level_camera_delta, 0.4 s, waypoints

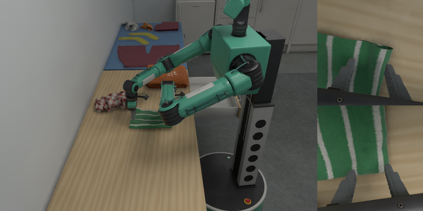R -185 1038 1412, 1 100 0, -3 0 -100, 48. L 28 1039 1406, 0 100 1, -2 1 -100, 51. Base. Camera 1896, -2 57 82, 100 3 0

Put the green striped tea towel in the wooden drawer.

R500529480500500500500 L499529479500500500500 B500500500
